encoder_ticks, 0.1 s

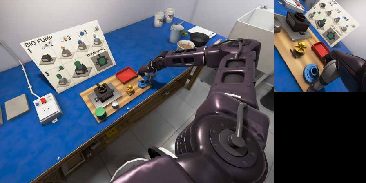R joints 91 77 -120 96 88 -25 0, 476 -362 63, -1 2 -100, 94 33 -1, 59, tips 13 -10 103, 13 86 105, 5 37 67, -8 34 55, -18 33 50. Torso joints 627. Base. Camera 110 -48 580, 48 -36 -80, -60 -80 0
3088,2923,688,3140,3051,1759,2050,59,13,-10,103,13,86,105,5,37,67,-8,34,55,-18,33,50,627,0,0,2048

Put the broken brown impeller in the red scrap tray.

3088,2923,688,3140,3050,1759,2050,59,13,-11,103,13,89,104,5,37,62,-8,34,56,-18,33,50,627,0,0,2048
